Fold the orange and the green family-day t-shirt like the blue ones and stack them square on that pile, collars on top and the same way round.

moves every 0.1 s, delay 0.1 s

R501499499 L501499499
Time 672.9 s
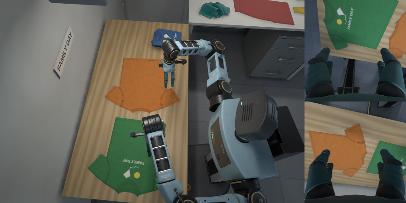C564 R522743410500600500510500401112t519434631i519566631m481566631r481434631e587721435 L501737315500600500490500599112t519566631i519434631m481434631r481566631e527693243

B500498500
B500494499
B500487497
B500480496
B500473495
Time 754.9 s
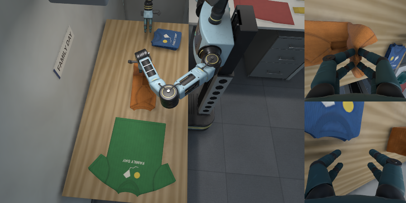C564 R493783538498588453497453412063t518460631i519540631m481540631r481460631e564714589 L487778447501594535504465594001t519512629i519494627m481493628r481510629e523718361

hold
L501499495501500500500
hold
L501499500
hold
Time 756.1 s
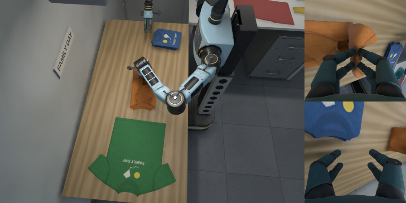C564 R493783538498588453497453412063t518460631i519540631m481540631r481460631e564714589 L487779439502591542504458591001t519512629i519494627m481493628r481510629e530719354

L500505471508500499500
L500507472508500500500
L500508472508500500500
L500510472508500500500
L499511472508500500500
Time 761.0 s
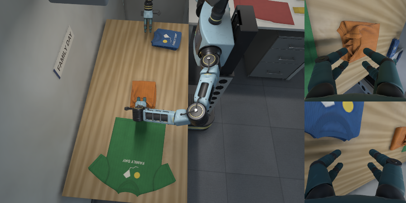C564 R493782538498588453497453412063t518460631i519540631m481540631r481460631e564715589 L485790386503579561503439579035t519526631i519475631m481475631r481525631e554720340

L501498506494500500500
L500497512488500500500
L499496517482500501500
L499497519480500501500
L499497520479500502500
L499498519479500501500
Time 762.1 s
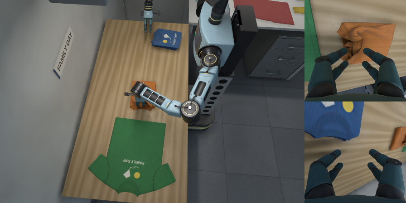C564 R493782538498588453497453412063t518460631i519540631m481540631r481460631e564714589 L484790397502598521504479598035t519526631i519475631m481475631r481525631e545720344

L498504517479500501500
L498506517479500501500
L499507517480500501500
L499509516480500501500
L499511515481500502500
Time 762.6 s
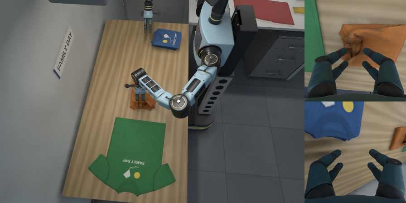C564 R493783538498588453497453412063t518460631i519540631m481540631r481460631e564714589 L483792403500600493504507600035t519526631i519475631m481475631r481525631e533721352

L500512513481500501500
L500513511482500501500
L500513506485500501500
L501513503488500501500
L501513499491501501500
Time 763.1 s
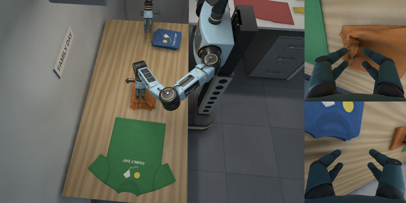C564 R493783538498588453497453412063t518460631i519540631m481540631r481460631e564714589 L482797408499595468504532595035t519526631i519475631m481475631r481525631e522723363

L501513498492500501500
L501512496493500501500
L501510495493500500500
L501507493
L501504491
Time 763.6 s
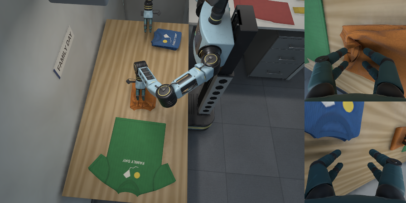C564 R493783538498588453497453412063t518460631i519540631m481540631r481460631e564714589 L482802407498590457504543590035t519526631i519475631m481475631r481525631e519726368

L501502489
L500501486
L500500484
L500500483
L500500483
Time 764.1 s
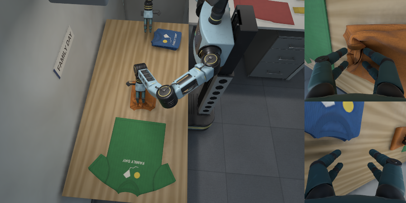C564 R493783538498588453497453412063t518460631i519540631m481540631r481460631e564714589 L482803402498589455504545589035t519526631i519475631m481475631r481525631e520726366

L500500483
L500500483
L501500483
L501500484
L501500483
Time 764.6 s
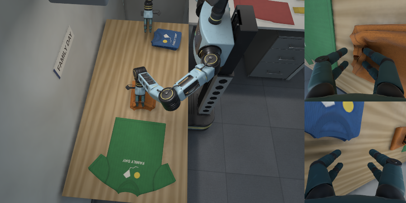C564 R493783538498588453497453412063t518460631i519540631m481540631r481460631e564714589 L481803396498589455504545589035t519526631i519475631m481475631r481525631e523725362

L500500484
L500500483501500500500
L499500483
L499500483502500501500
L500500483502500501500
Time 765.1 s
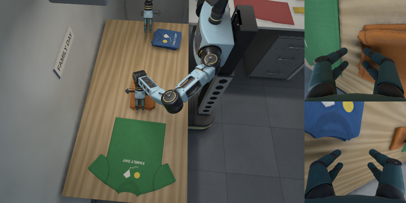C564 R493783538498588453497453412063t518460631i519540631m481540631r481460631e564714589 L481803389499590456504544590035t519526631i519475631m481475631r481525631e526724358

L501500484502500500500
L502498484505500500500
L502496485507500500500
L502493485509500500500
L502490485510500500500
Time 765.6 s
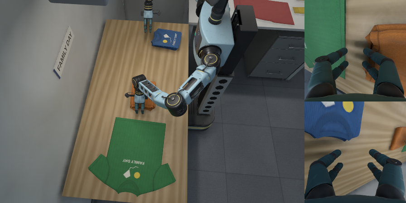C564 R493783538498588453497453412063t518460631i519540631m481540631r481460631e564714589 L481803383498592460504540592035t519526631i519475631m481475631r481525631e531723354

L502487485511500500500
L502485486510500500500
L502488490507500500500
L502493495504500499500
L501497498
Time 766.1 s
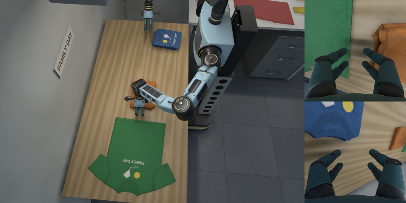C564 R493782538498588453497453412063t518460631i519540631m481540631r481460631e564714589 L482799378498596473504527596035t519526631i519475631m481475631r481525631e539720347

hold
hold
hold
R500500480498500500500t500501500i500499500m500499500r500501500 L502495493502500500500
R498500460496500500500 L503491487504500500500
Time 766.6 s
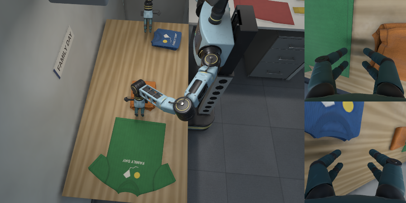C564 R493783538498588453497453412063t518460631i519540631m481540631r481460631e564714589 L482798378499597474504526597035t519526631i519475631m481475631r481525631e539720347

R497500443495500500500t500505500i500493500m500493500r500507500 L503487481506500500500
R497500437494500501500t500501500i500499500m500499500r500501500 L504486479506500500500
R497501436494500501500t500506499i500491499m500491499r500509499 L504485478506500500500
R497501437493500501500t500501500i500498500m500499500r500502500e468503485 L505485478506500500500
R497502438493501500500i500501500m500501500r500499500e467502483 L505485478506500500500
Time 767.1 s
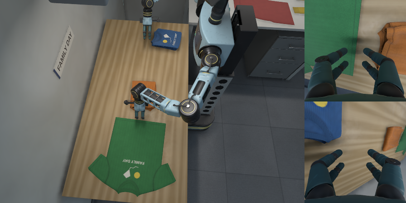C564 R491783518498585448497448415056t518463631i519536631m481536631r481464631e555715586 L483794371499598481505519598035t519526631i519475631m481475631r481525631e546718343

R498504439494501500500t500500501i500502500m500502500r500498500 L506485478506500500500
R498506440495500500500m500501500 L507484477506500500500
R498509441495500501500t500501500i500499500m500499500r500501500 L508484476505500500500
R498512441495500501500t500504499i500492499m500493499r500508499 L508483476505500500500
R498514443t500503499i500497500m500497500r500503500e466507470 L509484476505500499500
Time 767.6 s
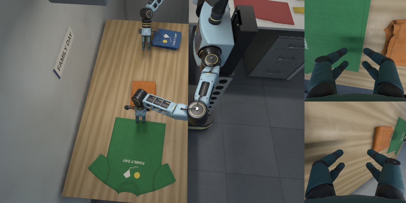C564 R490785494498581442496442419054t518465632i519535631m481535631r481465631e542717578 L485788362499599489505511599035t519526631i519475631m481475631r481525631e554716340

R499515445496500501500t500507499i500490499m500490499r500510499e468507469 L509485477505500499500
R499516448496500501500t500500501i500500501m500500501r500500501 L510487477505500499500
R499516450496501501500t500500501 L510488479504500500500
R499517453496501501500t500499500i500502500m500502500r500498500 L510489480503500500500
R499518455i500501500m500501500r500499500 L511490481502500500500
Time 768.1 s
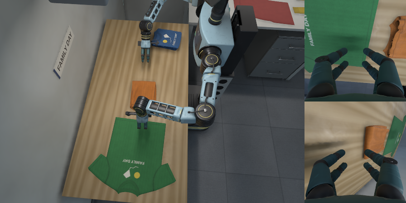C564 R489791472498578438497438422044t518469631i519529631m481530631r481471631e530721566 L488783353500600496505504600035t519526631i519475631m481475631r481525631e562715338

R499518458497500501500i500498500m500499500r500502500 L511491482502500500500
R499518460497500500500t500504499i500493499m500493499r500507499e484515467 L510492484502500500500
R499518464497500500500t500500501i500499500m500499500r500501500e487514469 L509493485
R500516468497501500500t500505500i500493499m500493499r500507499e489512472 L508495488501500500500
R500515473t500500501i500502500m500502500r500498500 L507496490
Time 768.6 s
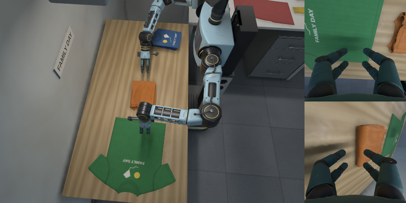C564 R488798455498576435497435424039t518471631i519527631m481527631r481473631e523727554 L492779346500600499505501600035t519526631i519475631m481475631r481525631e567714337

R500513476 L506497493501500500500
R500511479499500501500 L504497494
R500510481t500499500 L504498495
R500509484 L503498495
R500508487
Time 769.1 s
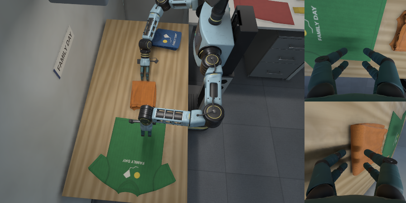C564 R488804445498575433496433426040t518471632i519528631m481529631r481472631e520731545 L493778342500600501505500600035t519526631i519475631m481475631r481525631e570714337

R501507489 L502499498
hold
R501502497 L502499500
hold
hold
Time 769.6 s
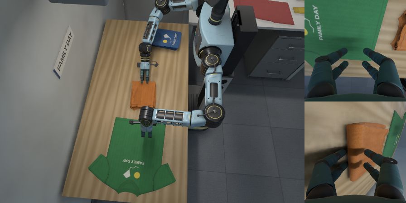C564 R488806441497574433497433426041t518471631i519528631m481529631r481472631e519733541 L494778341500600500505500600035t519526631i519475631m481475631r481525631e570714337

hold
hold
hold
L501499502
R501499502
L501498502
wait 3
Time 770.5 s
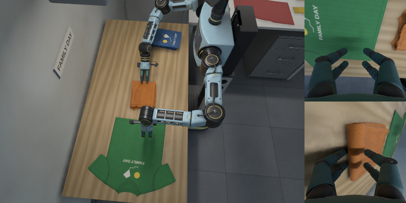C564 R487806441497574433497433426041t518471631i519528631m481529631r481472631e519733541 L494778341500600500505500600035t519526631i519475631m481475631r481525631e570714337

R501500499
R501501497t500501499
R501501496t500505499i500494499m500494499r500506499
R501501497t500504500i500497501m500496501r500503501
R501501499t500505499i500492499m500492499r500508499
R501501500t500513497i500481495m500481495r500519495
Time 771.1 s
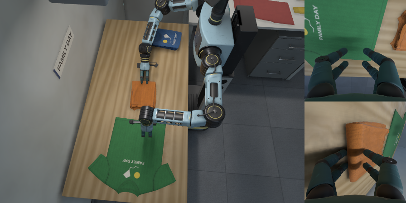C564 R487807440497574433497433426035t518474631i519525630m481526630r481475630e519733540 L494778341500600500505500600035t519526631i519475631m481475631r481525631e570714337

R501501500t500503499i500495499m500495499r500505499
R501502500t500511497i500484495m500484495r500516495
Rt500517494i500477489m500477489r500523489
R501502500t500518493i500475488m500475488r500525488
Rt500512496i500484493m500482492r500518492
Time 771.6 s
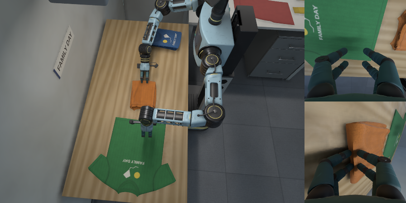C564 R487808440497574433497433426003t518488627i519507626m481510627r481491627e519734539 L494778341500600500505500600035t519526631i519475631m481475631r481525631e570714337

R501502500t500509497i500488495m500485494r500514494
Rm500486494
R501502500t500511496i500485493m500482492r500517492
Rt500514494i500480489m500478488r500521488
R501502500t500517492i500477486m500475485r500525485
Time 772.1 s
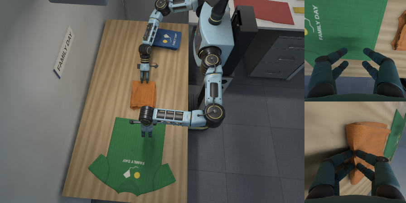C564 R487808439497574433497433426002t518489628i519507627m481509628r481491628e519735539 L494778341500600500505500600035t519526631i519475631m481475631r481525631e570714337

Rt500519490i500473483m500472482r500529482
R501502501t500520490i500473482m500471481r500529481
Rr500529481
R501501502
Ri500472482
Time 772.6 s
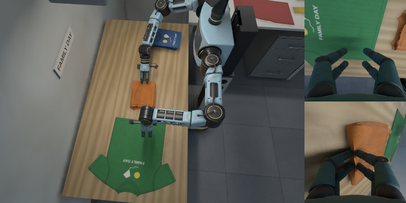C564 R487809439497574433497433426001t518490628i519507627m481509628r481492628e519735538 L494778341500600500505500600035t519526631i519475631m481475631r481525631e570714337

hold
hold
Rt500520489r500530481
hold
hold
Rm500470480
Ri500472481r500529480
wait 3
R501496500
R501492500
R501488499e497490499
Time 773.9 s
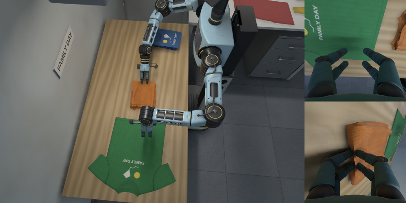C564 R487809439497574433497433426001t518490629i519507628m481509629r481492629e519735539 L494778341500600500505500600035t519526631i519475631m481475631r481525631e570714337

R501485498
R501484497
R501482497
R501481496
R501480496501500500500
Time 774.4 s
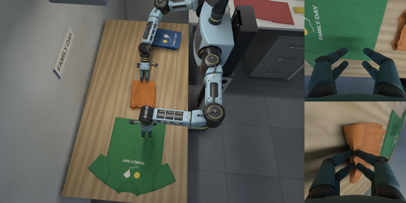C564 R487803438497575433497433426001t518490629i519507628m481509629r481492629e518731539 L494778341500600500505500600035t519526631i519475631m481475631r481525631e570713337

R501479494
R501478493502500500500
R501476492502500500500
R501476491502500500500
R501475490502500500500
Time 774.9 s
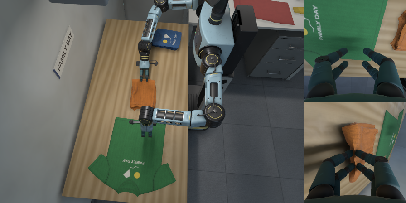C564 R487795436497576435496435424001t518490629i519507628m481509629r481492629e517726538 L494778341500600500505500600035t519526631i519475631m481475631r481525631e570713337

R501475489502500500500e495483488
R500475489503500500500e495483486
R500475488503500500500e496482487
R501476487503500500500e496484484
R501475486503500500500
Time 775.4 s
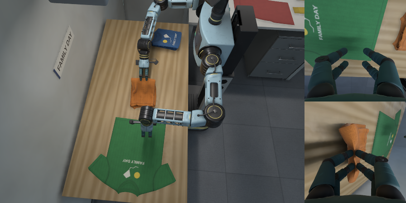C564 R487786431497578438496438422001t518490629i519507628m481509628r481492629e515719534 L494778341500600500505500600035t519526631i519475631m481475631r481525631e570713337

R501475486503500500500
R501475487503500500500
R501476488503500500500
R501476487503500500500
R501476488504500500500
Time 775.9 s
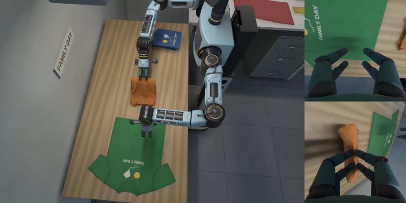C564 R487776425497581441496441419001t518490629i519507628m481509628r481492629e514713528 L494778341500600500505500600035t519526631i519475631m481475631r481525631e570714337

R501476488504500500500
R501476490504500500500
R502476491504500500500
R502476493504500500500e502483486
R502476494505500500500
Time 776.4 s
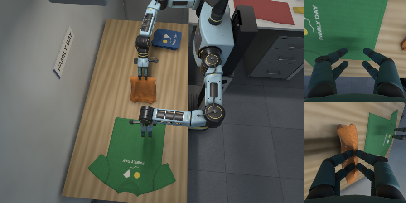C564 R487767421498584446496446416001t518489629i519507628m481509628r481492629e514708522 L494778341500600500505500600035t519526631i519475631m481475631r481525631e570714337

R502477495505500500500
R502477495505500500500
R501477497505500500500
R501477499505500500500t500521489
R501478501505500500500
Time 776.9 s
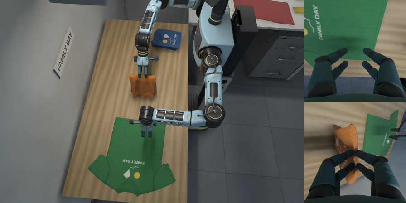C564 R487758419498588452496452412001t518489629i519507628m481509628r481492629e515702517 L494778341500600500505500600035t519526631i519475631m481475631r481525631e570714337

R502478502506500500500
R502478504506500500500
R503479505506500500500
R503481507506500500500m500470480r500530479
R503482507506500500500
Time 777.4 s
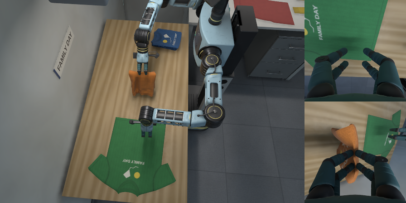C564 R487750420498591459496459409001t518489629i519507628m481509628r481492629e516697514 L494778341500600500505500600035t519526631i519475631m481475631r481525631e570714337

R503484508506500500500
R503485509506500500500
R503486511506500500500
R503487512506500499500e504489496
R503488514506500499500
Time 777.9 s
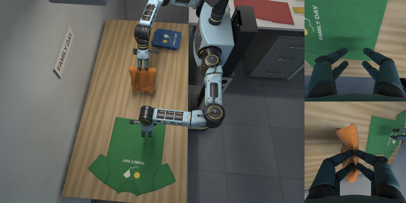C564 R488744423498594466496466406001t518489629i519506627m481509628r481492629e518693513 L494778341500600500505500600035t519526631i519475631m481475631r481525631e570714337

R503490514506500500500
R502493511505500500500
hold
hold
hold
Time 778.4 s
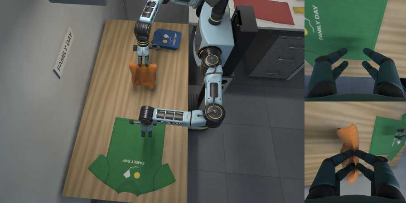C564 R488741427499596473496473404001t518489629i519506627m481509628r481492629e519690513 L494778341500600500505500600035t519526631i519475631m481475631r481525631e570714337

hold
hold
hold
hold
hold
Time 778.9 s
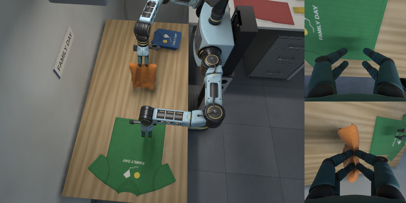C564 R488741427499596473496473404001t518489629i519506627m481509628r481492629e519690513 L494778341500600500505500600035t519526631i519475631m481475631r481525631e570714337

hold
hold
hold
hold
hold
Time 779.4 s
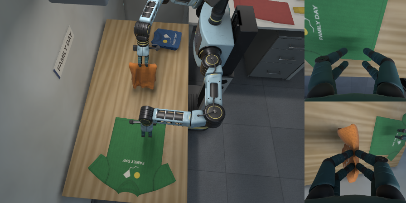C564 R488741427499596473496473404001t518489629i519506627m481509628r481492629e519690513 L494778341500600500505500600035t519526631i519475631m481475631r481525631e570714337

hold
hold
hold
hold
hold
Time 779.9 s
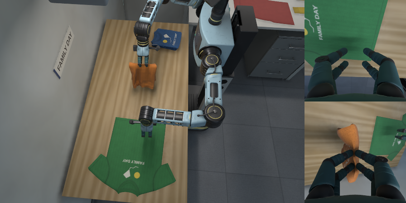C564 R488741427499596473496473404001t518489629i519506627m481509628r481492629e519690513 L494778341500600500505500600035t519526631i519475631m481475631r481525631e570714337

B499500500
B491500500
B477500500
B461500500
B449500500
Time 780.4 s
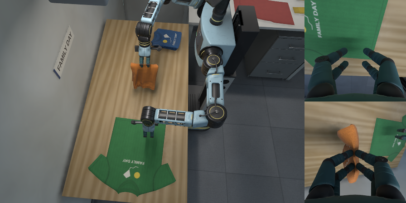C564 R493742427500596473495473404001t518489629i519506627m481509628r481492629e523690513 L498779341501600500505500600035t519526631i519475631m481475631r481525631e575714336

L506497501 B442500500
B440500499
B444500499
B452500500
B463500500
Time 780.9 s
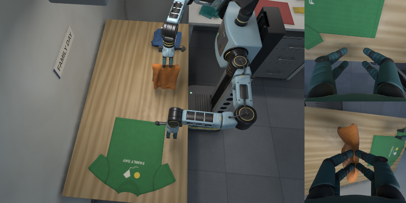C564 R524741425499596473495473404001t518489629i519506627m481509628r481492629e552690511 L530778339499600500505500600035t519526631i519475631m481475631r481525631e603714335

B477500500
hold
hold
hold
hold
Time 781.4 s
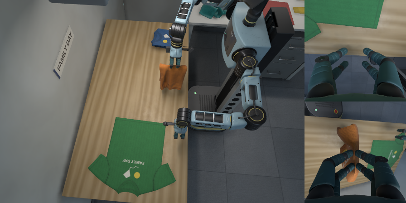C564 R531741424499596473495473404001t518489629i519506627m481509628r481492629e562690510 L537778339500600500505500600035t519526631i519475631m481475631r481525631e613714334

hold
hold
hold
hold
hold
